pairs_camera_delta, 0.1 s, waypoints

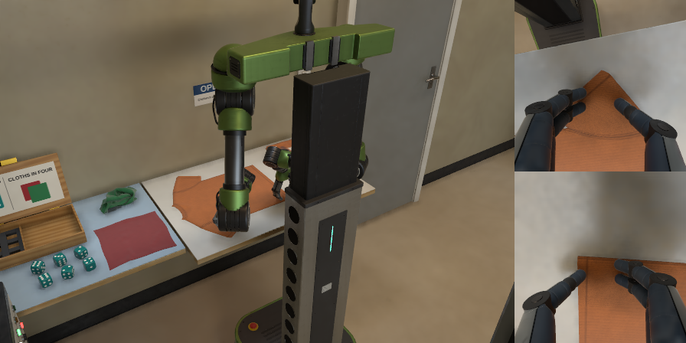R 122 104 2046, 1 85 53, -76 35 -55, 40, tips 0 -29 145, 12 28 146, -12 28 146. L -120 228 1844, 1 85 52, -96 15 -23, 39, tips 0 29 146, 12 -28 147, -12 -28 147. Base. Camera 1981, -1 -85 -52

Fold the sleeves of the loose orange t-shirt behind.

R: position x=+0 y=+3 z=+2 rotation rx=+0.1 ry=-0.7 rz=+0.0 grip=-1 thumb thumb_x=+0 thumb_y=+0 thumb_z=+0 index index_x=+0 index_y=+0 index_z=+0 middle middle_x=+0 middle_y=+0 middle_z=+0 | L: position x=+0 y=+3 z=+3 rotation rx=+0.6 ry=-0.2 rz=+0.5 grip=+1 thumb thumb_x=+0 thumb_y=+0 thumb_z=+0 index index_x=+0 index_y=+0 index_z=+0 middle middle_x=+0 middle_y=+0 middle_z=+0 | base forward=+1 left=-1 turn_left=+0.0
